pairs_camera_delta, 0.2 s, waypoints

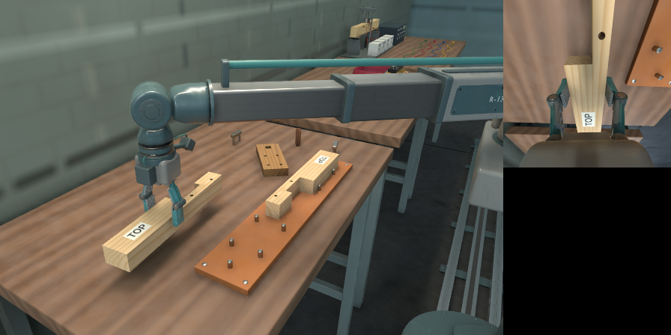R -176 94 788, -1 89 46, 90 20 -39, 55. Camera 522, 0 -89 -46

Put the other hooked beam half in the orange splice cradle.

position x=+68 y=-20 z=+3 rotation rx=+0.0 ry=+1.3 rz=+0.7 grip=-10
